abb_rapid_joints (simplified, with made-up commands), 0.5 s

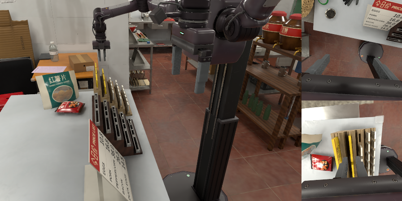R joints 108 68 -130 62 -73 17 0, 461 -590 291, -1 1 -100, -99 11 1, 19. L joints -3 138 0 101 -74 47 109, 406 451 547, 0 0 -100, 0 -100 0, 110. Torso joints 934. Base. Camera 664 895 743, -31 -83 -46, -94 34 3
T_ROB_R: MoveAbsJ [108.0,67.8,-129.8,61.7,-72.8,17.0,0.1], v10, fine, tool0;
T_ROB_R: g_MoveTo 19.3;
T_ROB_L: MoveAbsJ [-2.8,138.5,0.2,100.7,-74.4,46.6,108.8], v10, fine, tool0;
T_ROB_L: g_MoveTo 110.0;
Set_torso [934.4];
Set_base [0.0,0.0,0.0];

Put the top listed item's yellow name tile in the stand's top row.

T_ROB_R: MoveAbsJ [94.9,65.6,-124.9,57.0,-64.5,18.0,0.8], v150, fine, tool0;
T_ROB_L: MoveAbsJ [-2.7,138.5,0.2,100.7,-74.5,46.7,108.7], v10, fine, tool0;
Set_base [0.1,0.1,0.0];
